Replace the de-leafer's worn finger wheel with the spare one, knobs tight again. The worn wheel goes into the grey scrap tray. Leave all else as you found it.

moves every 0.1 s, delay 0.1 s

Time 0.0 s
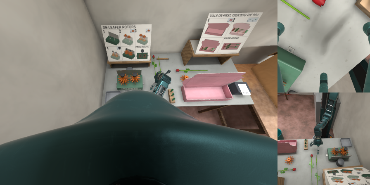C567 R544688354507599509512508401147t500416653i573542653m427542653e511639274

hold
R498495500500499500500t500506500i495497500m505497500
R494487501501498500500t500512500i490494500m510494500
R485479502501495499500t500511500i490494500m510494500
R474473504502492499500t500509500i491495500m509495500
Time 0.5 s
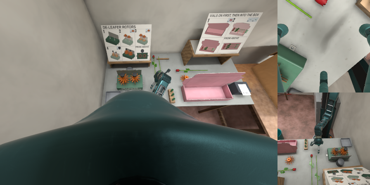C568 R541683355507599510516509402130t500427653i563537653m437537653e510639274

R464470506502489499500t500506500i491495500m509495500
R459470506502488500500t500505500i491495500m509495500
R456472507502487500500t500505500i491495500m509495500
R455473507503486500500t500507500i491495500m509495500
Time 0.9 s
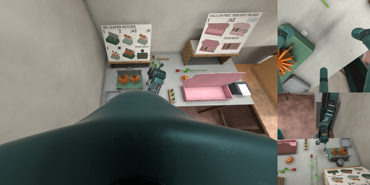C567 R524670358506599515533512406109t500434653i553531653m447531653e507639274

R454474507503485500500t500508500i491495500m509495500
R454475507503485500500t500508500i490494500m510494500
R453475508503485500500t500508500i490494500m510494500
R453476508503486500500t500508500i490494500m510494500
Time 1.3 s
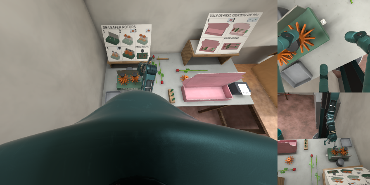C567 R504659361503598521553516416085t500444653i542524653m458524653e503638278

R453477508503486501500t500508500i490494500m510494500
R453477508503486501500t500509500i495497500m505497500
R453478507503486501500t500512500i495497500m505497500
R452478507503486501500t500512500
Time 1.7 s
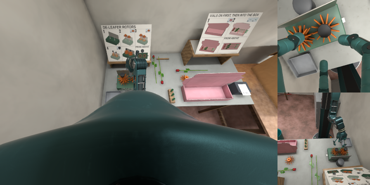C568 R481648364498597526570520432061t500458653i533519653m467519653e498636284

R452479507503486501500t500504499i492495498m508495498
R452479508504487502500t500512496i482489493m518490493
R454480508504488502500t500502500i501501500m499501500
R456481507503488502500
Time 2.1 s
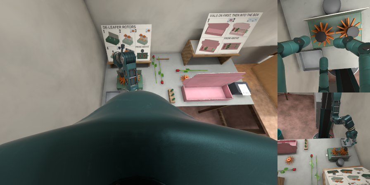C568 R463640367492595530580524446038t500467651i521512649m479512649e492633291

R463484506503490502500
R474488504502493501500
R485493502502496501500
hold
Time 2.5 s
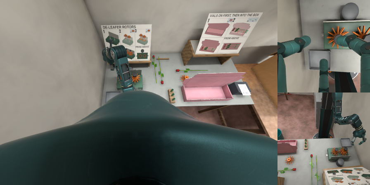C568 R451635369487594531586527456055t500464653i531518653m469518653e487629296

hold
hold
hold
hold
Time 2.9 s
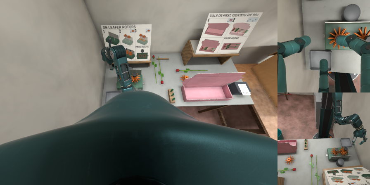C567 R450635369486594532586527456055t500464653i531518653m469518653e487630296

B500500496
B500500489
B500500481
B500500474
B500500467
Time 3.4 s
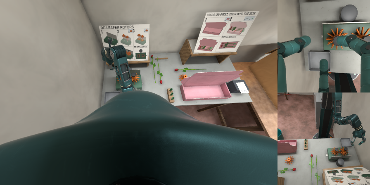C567 R450635369486594532586527456055t500464653i531518653m469518653e488630296

R501500501 B500500460
B500500453
B500500447
R501499500 B500500442
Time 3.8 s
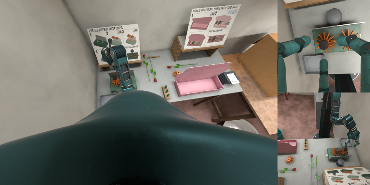C568 R451635369486594532586527456055t500464653i531518653m469518653e489630296

B500500437
B500500433
B500500428
B500500424
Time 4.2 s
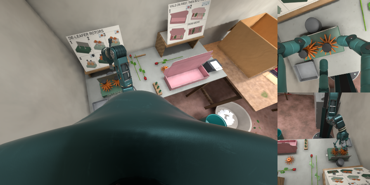C568 R451635369486594532586527456055t500464653i531518653m469518653e487629296

R501500500 B500500421
B500500419
B500500417
B500500415
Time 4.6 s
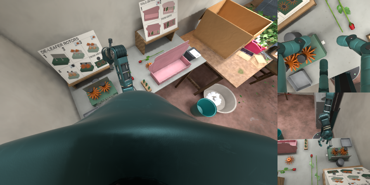C568 R451635369486594532586527456055t500464653i531518653m469518653e489629296

R500500500500501500500 B500500415
B500500415
B500500415
B500500417
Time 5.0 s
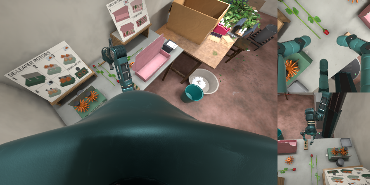C568 R451635369487594532585527455055t500464653i531518653m469518653e489629296

B500500418
B500500421
R500500499 B500500425
B500500429
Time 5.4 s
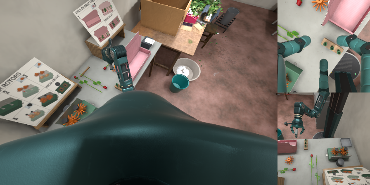C568 R451635369487594532585527455055t500464653i531518653m469518653e489629296

B500500433
B500500438
B500500443
R499500500 B500500449
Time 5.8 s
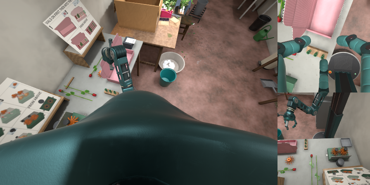C568 R451635369487594532585527455055t500464653i531518653m469518653e488630296

B500500455
B500500462
B500500468
B500500475
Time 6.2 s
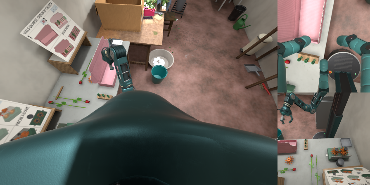C568 R451635369487594532585527455055t500464653i531518653m469518653e487630296

R499500499 B500500483
R498500499500499500500 B500500491
B502500497
B509500500
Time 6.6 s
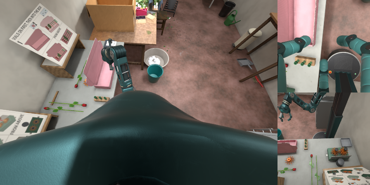C567 R450635369486594532586527456055t500464653i531518653m469518653e487630296

R500500501 B521500501
B534500501
B546500501
B554500501
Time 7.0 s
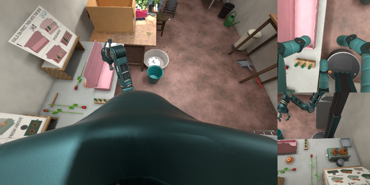C567 R450634369486594532586528456055t500464653i531518653m469518653e487630301

B560500501
B563500501
B564500501
B563500501
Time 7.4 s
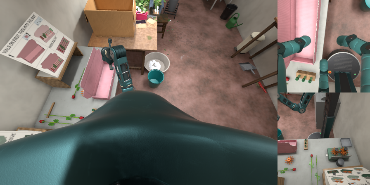C568 R450635369486594532586527456055t500464653i531518653m469518653e487629299

B558500500
B550500500
B540500500
B529500501
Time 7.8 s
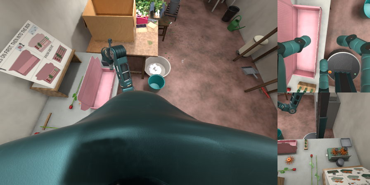C568 R450635368486594531586527456055t500464653i531518653m469518653e487629296

B517500500
B505500501
B500500505
B499500512
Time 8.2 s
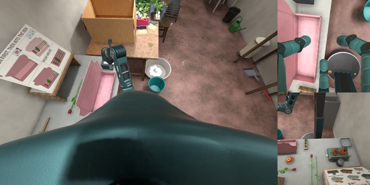C568 R450635369486594531586527456055t500464653i531518653m469518653e487629295

B500500519
B500500526
R499501502 B500500532
B500500538
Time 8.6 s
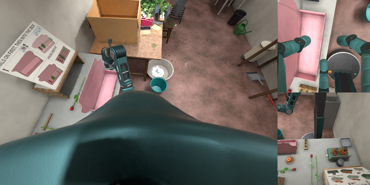C568 R450635369486594532586527456055t500464653i531518653m469518653e486629295

R499499498 B500500543
B500500549
B500500554
B500500560
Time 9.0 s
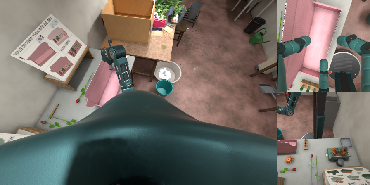C567 R450635369486594532586527456055t500464653i531518653m469518653e485629296

B500500564
R499500500 B500500569
B500500572
B500500575
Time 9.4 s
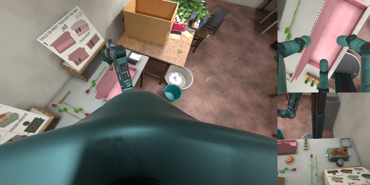C568 R450635369486594532586527456055t500464653i531518653m469518653e487629296

B500500579
R500500500 B500500582
B500500583
B500500584
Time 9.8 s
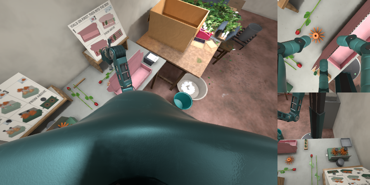C568 R450635369486594532586527456055t500464653i531518653m469518653e485629295

B500500586
B500500587
B500500586
B500500585
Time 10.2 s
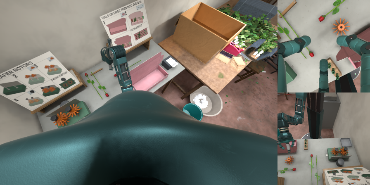C568 R450635369486594532586527456055t500464653i531518653m469518653e487629296

B500500585
B500500584
B500500581
B500500578
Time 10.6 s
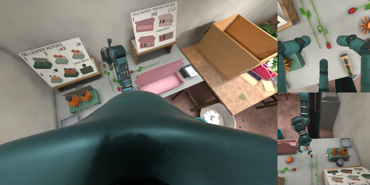C568 R450635369486594532586527456055t500464653i531518653m469518653e485629295

B500500574
B500500571
B500500567
B500500564
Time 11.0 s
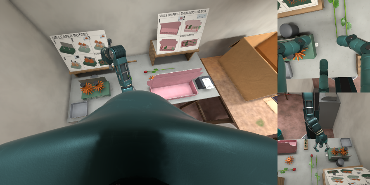C568 R450635369486594532586527456055t500464653i531518653m469518653e485629295

B500500558
R501500500 B500500553
B500500547
B500500542
